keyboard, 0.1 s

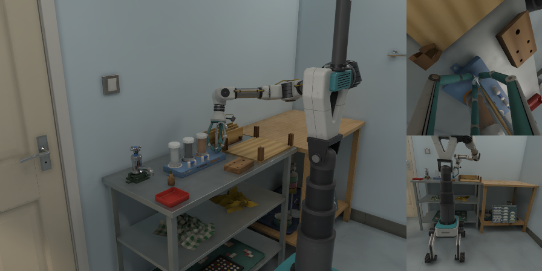R 62 642 1768, -8 94 -33, -32 -34 -88, 18, tips 0 -13 195, 14 10 198, -12 9 198. Base. Camera 1506, 0 30 95, 100 1 0

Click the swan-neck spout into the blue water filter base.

> z6
